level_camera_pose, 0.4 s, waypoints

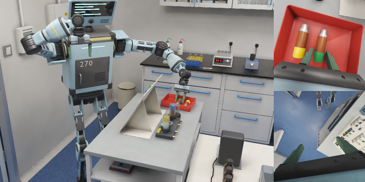R -330 409 1633, 0 100 0, 87 0 49, 110. L 329 819 1927, -19 90 -38, -90 -1 43, 42. Base. Camera 840, 1 36 93, 100 -1 0
R418602658500600500587500549110 L582705732481590462410499543042 B500500500

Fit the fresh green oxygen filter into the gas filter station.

L582703732482591462409499542042 B499500500
